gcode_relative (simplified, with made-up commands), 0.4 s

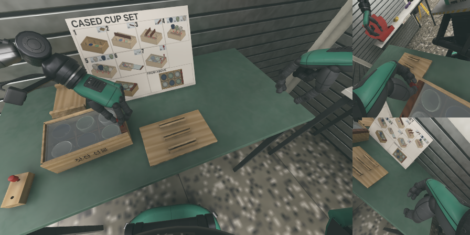R 380 -330 1001, 0 1 -100, 91 42 0, 30, tips 15 24 124, 24 69 125, 7 69 125, -10 40 66, -21 39 60. L 405 131 910, -3 -5 -100, 25 97 -6, 6, tips 16 -37 124, 24 -56 125, 6 -60 125, -10 -41 58, -20 -38 54. Base. Camera 146 -9 1257, 58 -8 -81, -10 -99 2

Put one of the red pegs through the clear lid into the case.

T1 G91 G1 X0.0 Y0.0 Z0.0 A0.0 B0.0 C0.0 S29.4
T2 G91 G1 X-0.7 Y0.1 Z-4.2 A0.0 B0.0 C0.0 S0.0
